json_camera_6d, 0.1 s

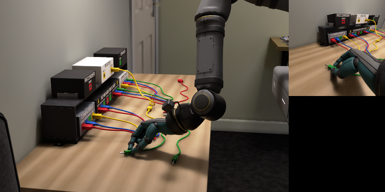R -28 130 969, -64 76 -11, -43 -24 87, 0, tips 13 32 102, 14 49 103, 5 36 58. Base. Camera 1165, -1 -96 -28
{"arm": {"position": [-0.028, 0.130, 0.969], "rotation": [-0.637, -0.604, -0.478, -0.428, -0.239, 0.872], "gripper": 0.000, "thumb": [0.013, 0.032, 0.102], "index": [0.014, 0.049, 0.103], "middle": [0.005, 0.036, 0.058]}, "base": [0.000, 0.000, 0.000]}

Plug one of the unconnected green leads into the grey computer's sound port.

{"arm": {"position": [-0.028, 0.134, 0.970], "rotation": [-0.636, -0.604, -0.480, -0.430, -0.238, 0.871], "gripper": 0.000, "thumb": [0.013, 0.032, 0.103], "index": [0.014, 0.049, 0.104], "middle": [0.005, 0.036, 0.056]}, "base": [0.000, 0.000, 0.000]}
